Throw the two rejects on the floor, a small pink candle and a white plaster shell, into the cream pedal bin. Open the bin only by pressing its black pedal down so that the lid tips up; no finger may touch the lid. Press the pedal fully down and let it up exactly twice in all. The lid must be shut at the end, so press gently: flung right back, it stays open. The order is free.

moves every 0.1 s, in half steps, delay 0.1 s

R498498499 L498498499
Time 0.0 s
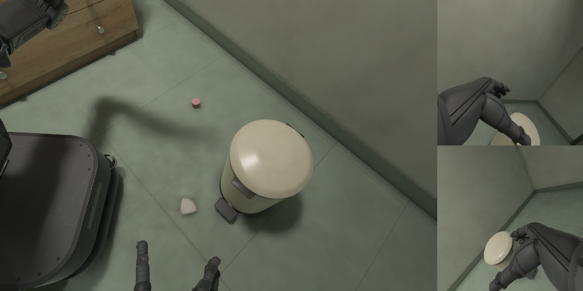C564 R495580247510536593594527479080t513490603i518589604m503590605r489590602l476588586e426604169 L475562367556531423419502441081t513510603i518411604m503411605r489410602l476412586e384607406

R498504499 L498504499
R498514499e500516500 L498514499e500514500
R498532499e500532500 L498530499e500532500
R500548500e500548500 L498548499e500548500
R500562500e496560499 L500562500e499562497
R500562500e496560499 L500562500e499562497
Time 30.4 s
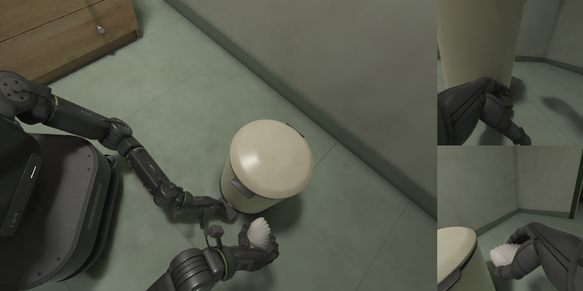C564 R538640258540565565589491455050t514509605i517568605m503578605r491581602l477577591e444643198 L515707272547561437416511447081t512511603i518412605m503411606r489410602l476412586e422678341

L509538499e513494487
L504534501e508496490
L499532502e505498491
L499526502e508496496
L500522500e509496497
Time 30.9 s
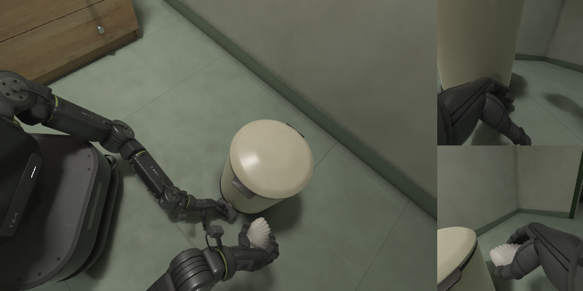C564 R538640258540565565589491455050t514510605i517568605m503578605r490581602l477577591e444643198 L517715272548561437416511446081t512511603i518412605m503411606r489410602l476412586e424677339

L499522502r499501500e508496496
L499522502e502498492
L500524500499500504500r497503501e501500490
L502526501
L502528501
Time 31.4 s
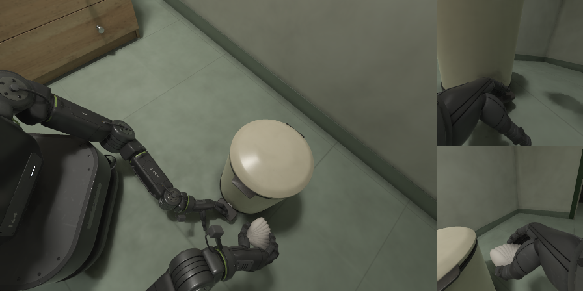C564 R538639258540565565589491455050t514510605i517568605m503578605r490581602l477577591e444643198 L517717272550561439417514446081t512511603i518412605m504410605r494408601l480411585e425677338

R500498500 L502530501m499500500r494504502l495502502e506498494
R503488499500502500500 L502530501r494505502l494502502e510494495
R508478496503504499500 L502528501r493505502e511492497
R513460498504506499500 L502526501r492506502l493503502e508494496
R518446502505508497500t500510499i500499500r499499500 L500526500l492503502e504496493
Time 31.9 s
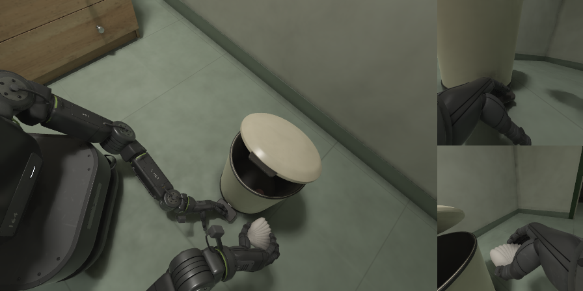C564 R539638257540565565588491454050t514510605i517568605m503578605r490581602l477577591e444643198 L517721272550562440417514446081t512511603i518412605m504410605r494408601l480411585e426676337

R522430516506506496500 L500524500r492506502l492503502
R527422532506504494500 L499522502r492506502l492504503
R529426566506496494500 Lr492507503
R528438595506488494500 Lr491507503
R524458621504482493500 Lr492507502l493503502
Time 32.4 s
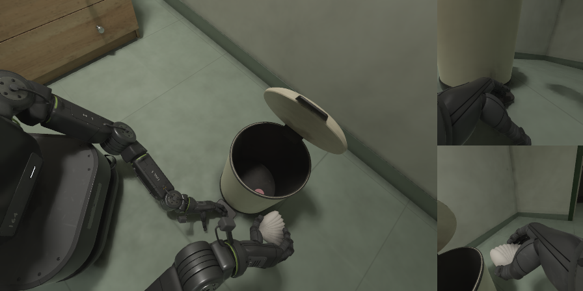C564 R544625262544561566587491451050t514510605i517567606m503578605r489581602l477577591e449636204 L517723272549562439417514447081t512511603i518412605m503410605r491409602l477411585e426676336

R519476635502476492500e527452578 Lr492507502
R514494639501474492500e524440569 Ll494503501
R511504634500474494500e516442566 Lr492508502
R508508618499476496500
R505510601499480496500
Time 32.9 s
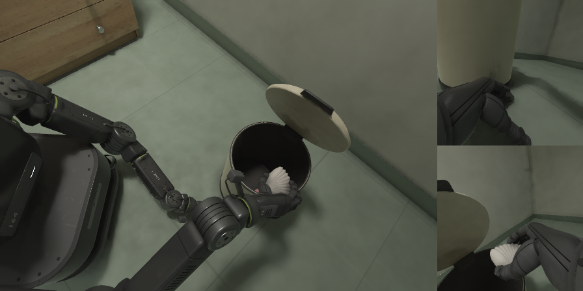C564 R547620288535558574593488465050t514510605i517567606m503578605r489581602l477577591e455625219 L517723272549562439417514447081t512511603i518412605m503410605r490409602l476412585e426676336

R504508577499484496500 L497512501
R503506556501488498500t499507500m501495500l500499500 Ll495504502
R502506532t500502500m500498500l500499500 Lr493508501l495503502
R499502515t500499500i500501500m500501500r500501500l500501500 Ll495505503
Rt500499500i500502500m500502500r500502500l501500500 Ll495504502
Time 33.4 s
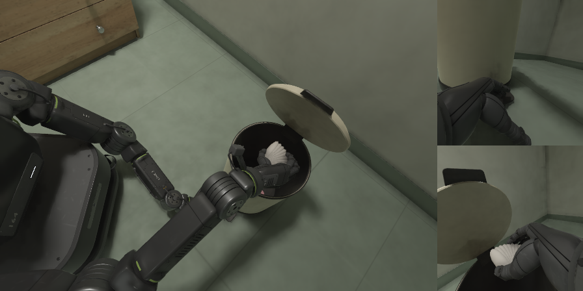C564 R548622303528557577596486476050t514509605i517567606m503578605r489581602l477576591e456621231 L517723272549562439417514447081t512511603i518412605m503410605r490409602l476412585e426676336

Rt500499500i500503500m500502500r500503500l501500500 Ll496505503
R500500500t500498500i500503500m500503500r500503500l501502499 Ll496506503
Rt499492500i500510500m500507500r500506500l500507497 Ll496507503
Rt499487500i500515500m500511499r500511498l499510495 Ll496507503
Rt499483498i500517498m500515495r500511496l499513493 Lr493507502l496507503
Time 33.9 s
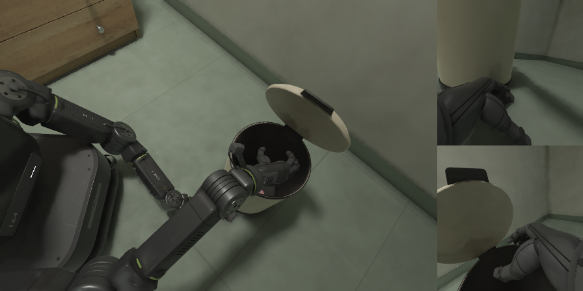C564 R548622304528557577596486476059t514505605i517573606m503583606r489586602l477580590e456621231 L517723272550562439417514447081t512511603i518412605m503410605r489410602l476413586e426676336

Rt499485496i500515496m500512495r500511494l500510494 Ll496508504
Rt500490496m500508496l500506496
Rm500502499 Lr493507502l495509504
Ri500501499m500499501r501500500l499500500 Ll495510504
Rm500497502r500498502 Ll495511504
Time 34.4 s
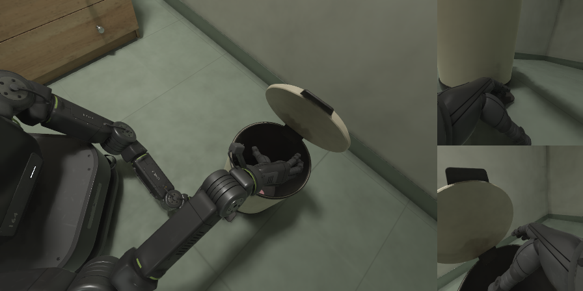C564 R548622304528557577596486476080t513486601i518594602m503599600r489600596l477593582e456621231 L517723272550562439417514447081t512511603i518412605m503410605r489410602l477415587e426676336

Rm500496502r500496503l500499500
Rr500495503 Ll494509503
Lr493506502
Ll493508503
hold
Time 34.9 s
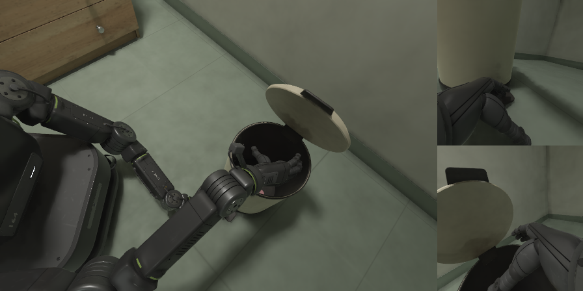C564 R548622304528557577596486476080t513485601i518594602m503594603r490595599l476592582e456621231 L517723272550562439417515447081t512511603i518412605m503410605r489411602l478420589e426676336

Rl500500501 Lr494506502l492508503
Ll493508503
R500502500 Lr494505501l494506502
Ll495505501
Ll494507502
R500502500l500501499 Ll495507502
Lr494505501l495506502
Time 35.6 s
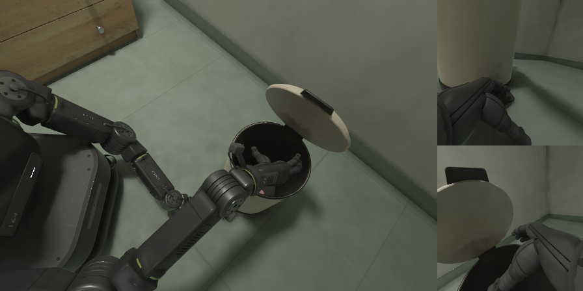C564 R548622304528557577596486476080t513485601i518594602m503594603r490595600l476592583e456621231 L517723272550562439417514447081t512511603i518412605m503410605r489410602l479421589e426676336

Ll496506502
Rl499503498
R498500493 Lr494505501
R496500480l499502498 Ll496505502
R492500460l501500500
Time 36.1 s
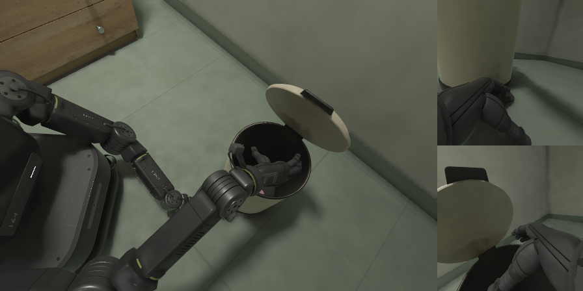C564 R548622303528557577596486476080t513485601i518594602m503594603r490595600l476593582e456621231 L517723272550562439417514447081t512511603i518412605m503410605r490410602l480423590e426676336

R486500439l501499501 Ll497505502
R479500415 L497508501l497504501
R471500394 L497500501
R463500381 L497492501l497503501
R455502374 L499486502l497501500
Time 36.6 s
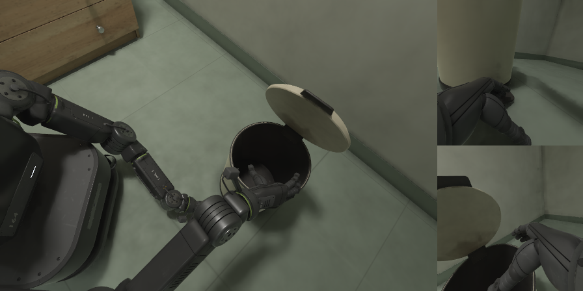C564 R545622289528557577596486476080t513485601i518594602m503594603r490595600l477592583e455624217 L517723272549562439416513447081t512511603i518412605m503410605r489410602l480425590e426676336

R452500381 L500484500r495505502
R454500397 L500484500l499491498
R460498417 L500484500r497502501l499489497
R467500439 L500486500r499500500
R477498461 L500486500
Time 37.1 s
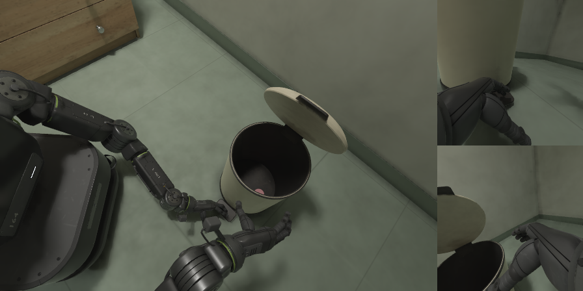C564 R536622268528557577596486476080t513485601i518594602m503594603r490595600l477592583e448629195 L517720272548562438416511446081t512511603i518412605m503410605r484413603l476418589e426676338

R488500479 L500488500r500499500l501496498
L500488500r501499500
L500488500r501499499l501497498
L500490500r501499499l501497498
L500490500r501499499
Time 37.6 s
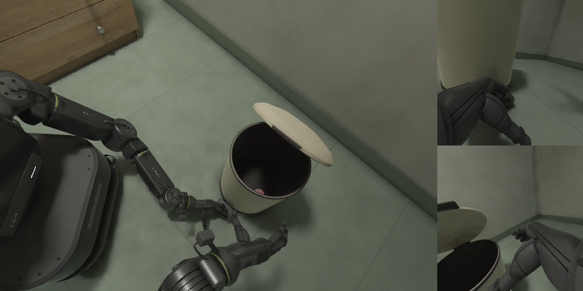C564 R534622264528557577596486476080t513485601i518594602m503594603r490595600l477592583e445629191 L517718272548562438417511446081t512511603i518412605m503410605r486411603l476415587e427675339

L500490500r502499500l500498499
L500488500r502499500
L500480500r503499500l500498499
L500470500r502500500
R498498499 L495454503r501500500e509490524
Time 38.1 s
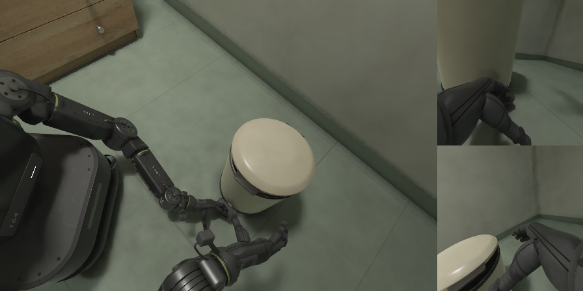C564 R534623264528557577596486476080t513485601i518594602m503594603r490595600l477592583e445629191 L517715272548562438417511446081t512511603i518412605m503410605r489410602l477413586e427675340

L488436505e510486535
L468424513e500488551
L440418523e483494566
L421424529e470500572
L416434532e467502569
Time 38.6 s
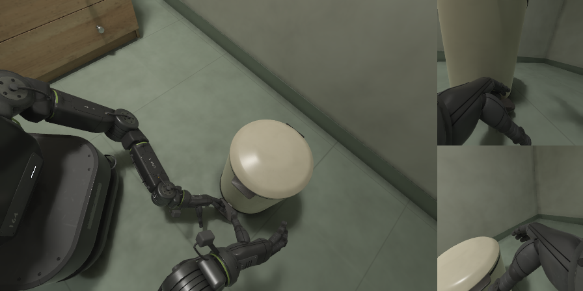C564 R534622264527557577596486476080t513485601i518594602m503594603r490595600l477592583e445629190 L511702274548562438417511446081t512511603i518412605m503410605r490410602l477412586e427673348

L427450529e471502556
L444462522e478500541
L462476513
hold
hold
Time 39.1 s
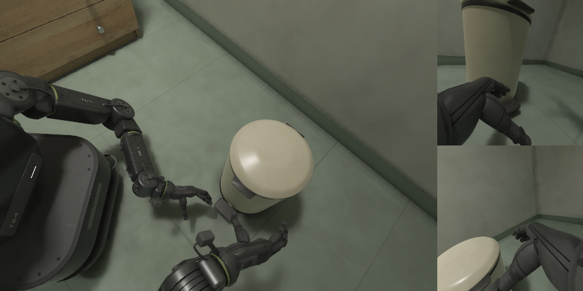C564 R534622264528557577596486476080t513485601i518594602m503594603r490595600l477592583e445629190 L499693279548562438417511446081t512511603i518412605m503410605r490410602l477412586e422673359

L497498501
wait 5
R500496500
hold
hold
hold
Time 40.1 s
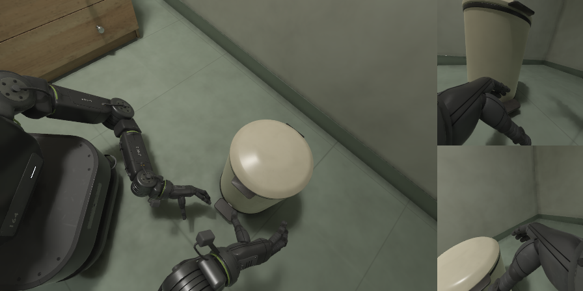C564 R534622264528557577596486476080t513485601i518594602m503594603r490595600l477592583e445629190 L498693279548562438416511446081t512511603i518412605m503410605r490410602l477412586e421673360

hold
hold
hold
hold
hold
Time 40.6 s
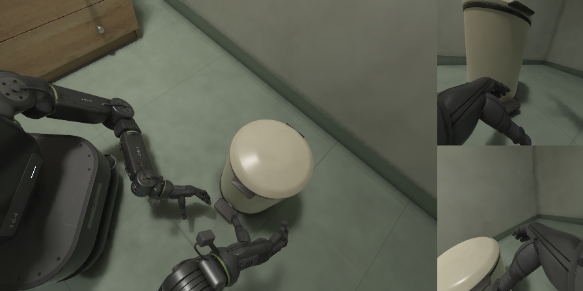C564 R534622264528557577596486476080t513485601i518594602m503594603r490595600l477592583e445629191 L498693279548562438416511446081t512511603i518412605m503410605r490410602l477412586e421673359

hold
hold
hold
hold
hold
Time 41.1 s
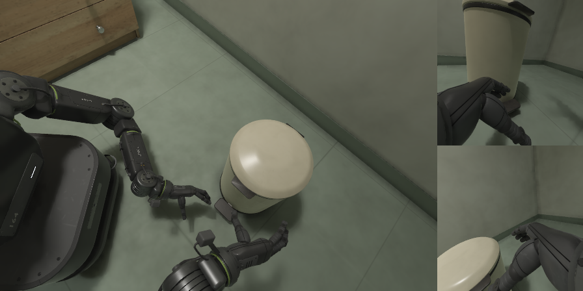C564 R534622264528557577596486476080t513485601i518594602m503594603r490595600l477592583e445629191 L498693279548562438416511446081t512511603i518412605m503410605r490410602l477412586e421673359

done
